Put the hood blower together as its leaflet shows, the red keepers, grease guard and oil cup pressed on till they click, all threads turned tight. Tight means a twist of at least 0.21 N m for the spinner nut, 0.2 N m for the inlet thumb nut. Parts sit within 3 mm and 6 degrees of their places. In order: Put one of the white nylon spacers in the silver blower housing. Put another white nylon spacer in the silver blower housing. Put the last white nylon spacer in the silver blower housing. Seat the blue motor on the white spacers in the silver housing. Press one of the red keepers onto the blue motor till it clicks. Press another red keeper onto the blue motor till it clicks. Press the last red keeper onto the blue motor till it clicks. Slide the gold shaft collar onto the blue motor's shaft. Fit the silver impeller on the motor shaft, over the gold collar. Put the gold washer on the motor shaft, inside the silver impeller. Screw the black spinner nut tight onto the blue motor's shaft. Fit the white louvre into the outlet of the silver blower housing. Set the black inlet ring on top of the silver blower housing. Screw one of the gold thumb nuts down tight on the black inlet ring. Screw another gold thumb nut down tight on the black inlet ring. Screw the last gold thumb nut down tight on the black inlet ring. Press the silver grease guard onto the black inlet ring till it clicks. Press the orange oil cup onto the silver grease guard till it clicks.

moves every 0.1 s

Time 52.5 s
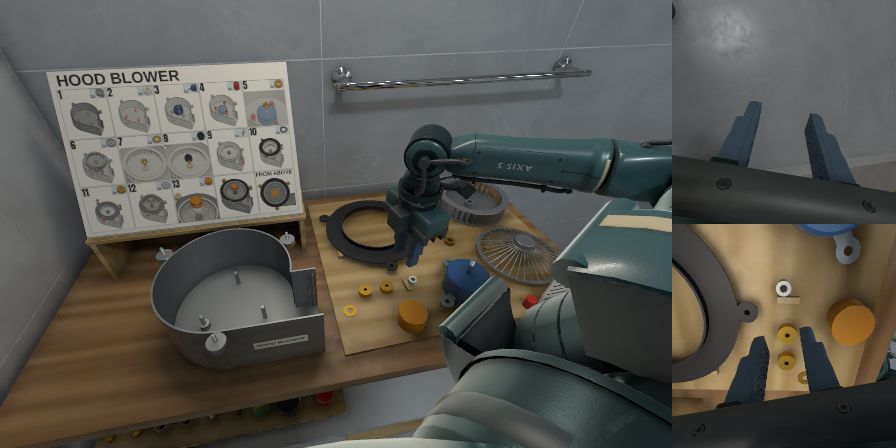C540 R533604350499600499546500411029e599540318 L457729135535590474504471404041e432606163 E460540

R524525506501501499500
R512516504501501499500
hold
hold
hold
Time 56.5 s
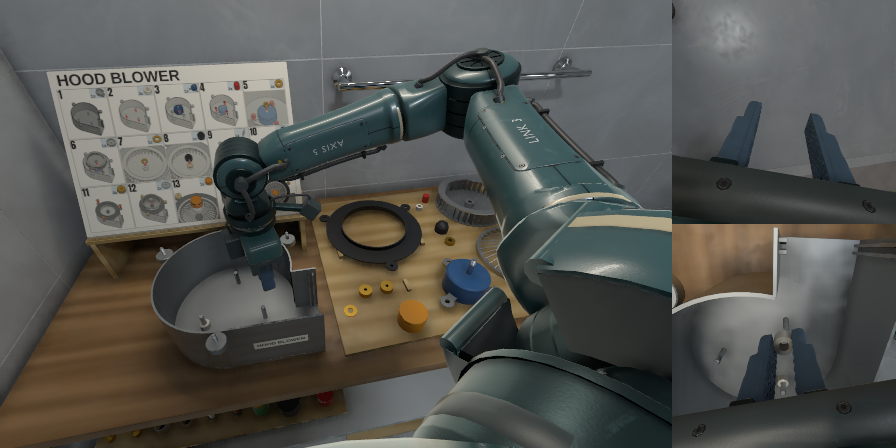C540 R468601332501600501545500411016e541526346 L457729135535590474504471404041e432606163 E460540

R491533498
R498520500500500501500
hold
hold
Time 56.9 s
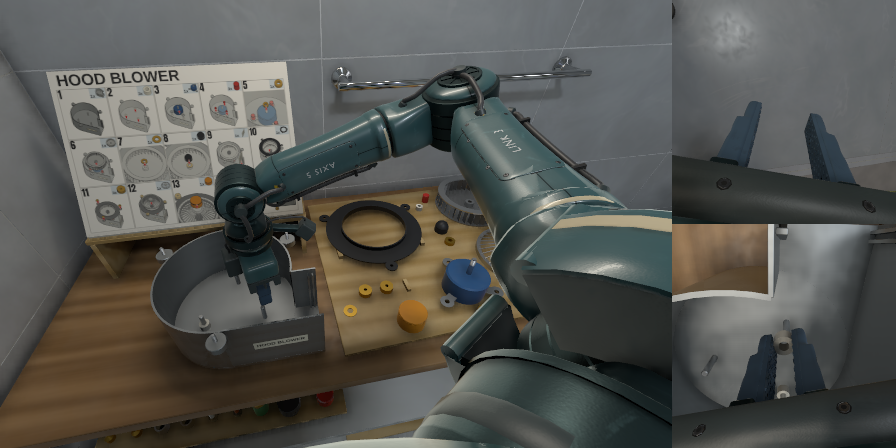C540 R467609332500600500545501411016e537531346 L457729135535590474504471404041e432606163 E460540

R500500500
hold
R499502499
R499504499
R498504499
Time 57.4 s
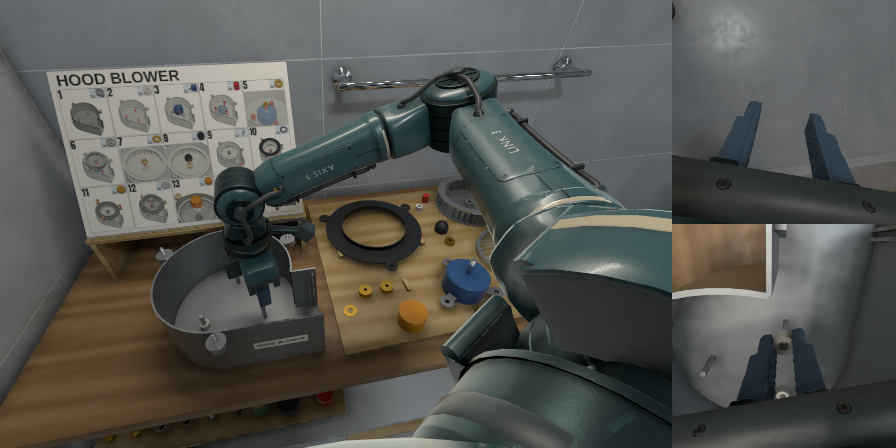C540 R466610332500600501545501411016e537531346 L457729135535590474504471404041e432606163 E460540

R498504499
R499504498
R499505498
R498504499
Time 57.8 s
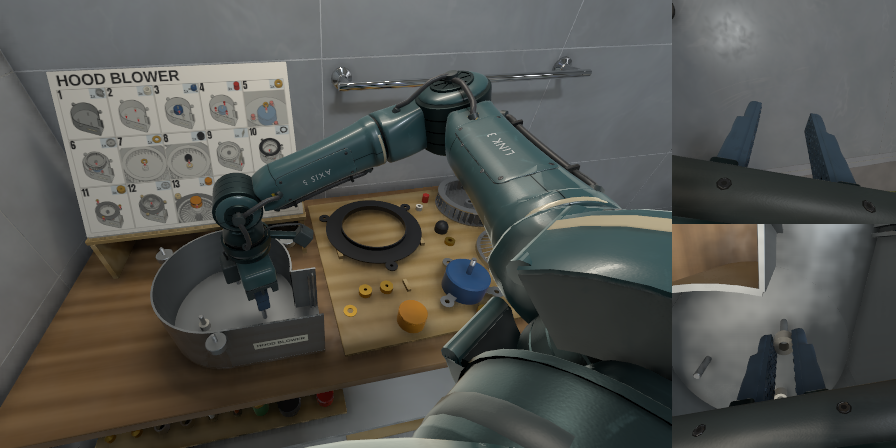C540 R466611331500600501545500411016e535532346 L457729135535590474504471404041e432606163 E460540

R498504499
R499505499
R500505500
R500505500
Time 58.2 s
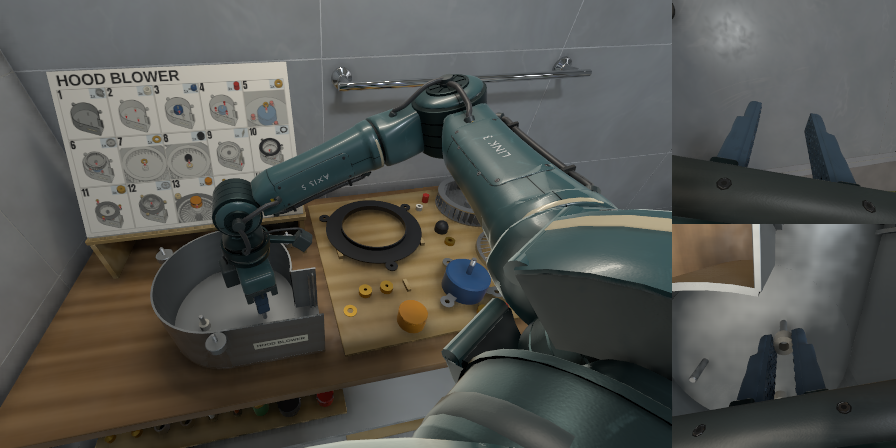C540 R465613331500600501545501411016e534533346 L457729135535590474504471404041e432606163 E460540

R500506500
R500506500
R500505500
R500505500
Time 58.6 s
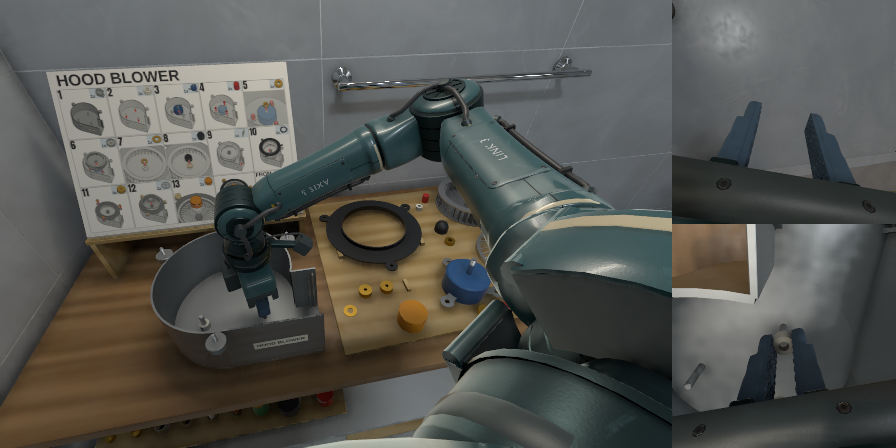C540 R465616331500600501545501411016e534535346 L457729135535590474504471404041e432606163 E460540

R500505500
R500505500
R500505500
R500505500
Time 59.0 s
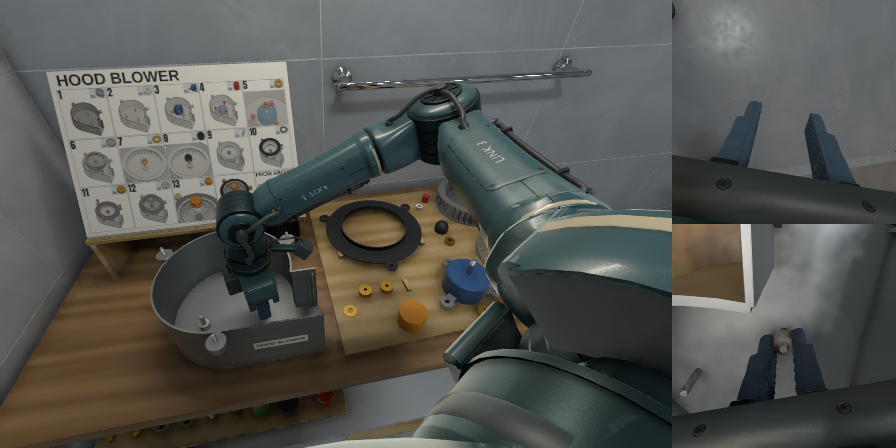C540 R465618331500600501545501411016e534536346 L457729135535590474504471404041e432606163 E460540

R500506500
R500506500
R500505500
R500505500
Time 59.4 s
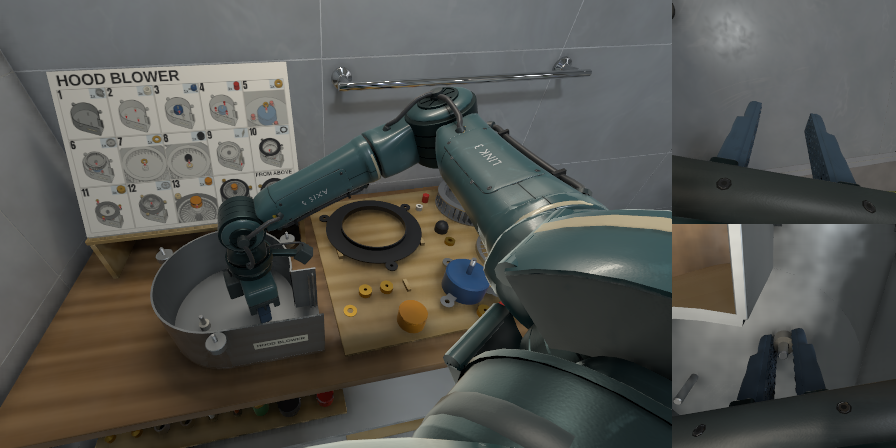C540 R465620331500600501545501411016e533537346 L457729135535590474504471404041e432606163 E460540

R500505500
R500505500
R500505500
R500504500
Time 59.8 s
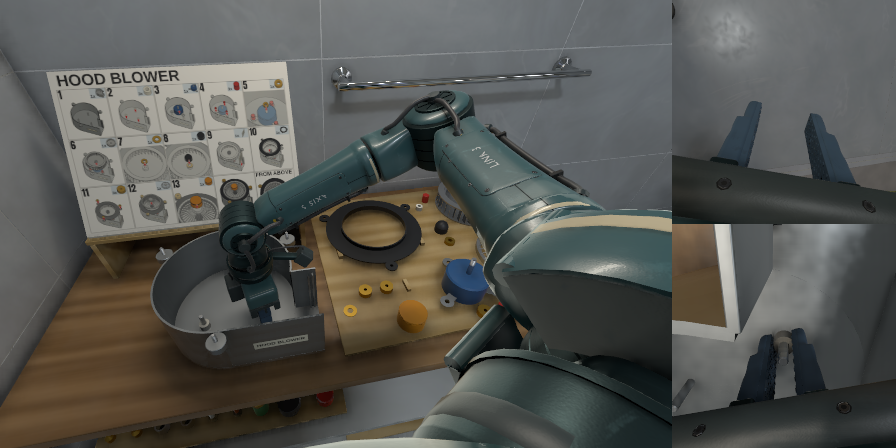C540 R465622331500600501545501411016e533538346 L457729135535590474504471404041e432606163 E460540

hold
hold
R500501500500500500510
R500500500
R500499500
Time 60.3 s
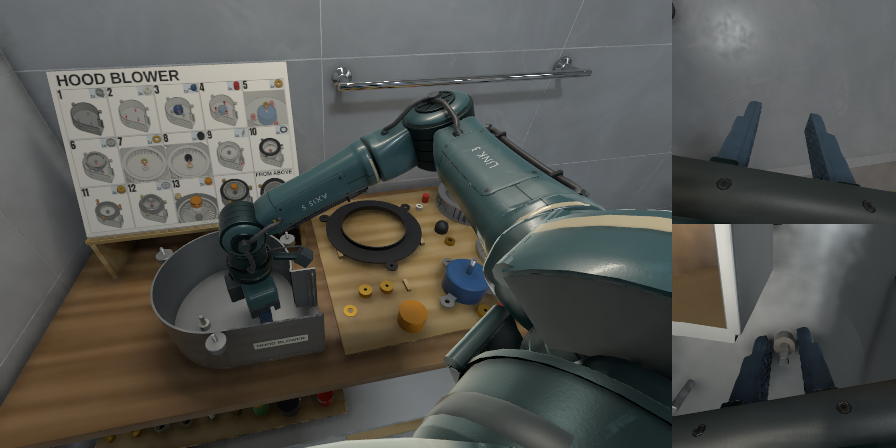C540 R465622331500600501545501411026e533538346 L457729135535590474504471404041e432606163 E460540

hold
hold
hold
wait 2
R500485501e503489500
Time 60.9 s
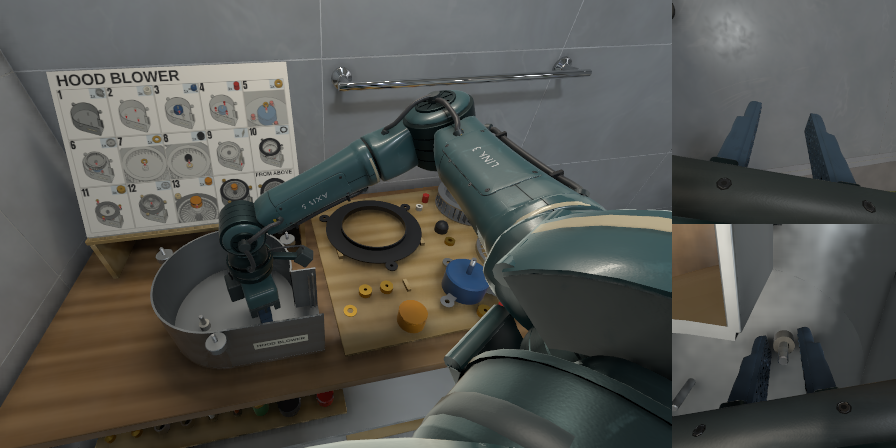C540 R465622331500600501545501411026e533538346 L457729135535590474504471404041e432606163 E460540

R501469502e507481500
R504457504e513478500
R509451507500499499500e519479499
R516452514e525480498
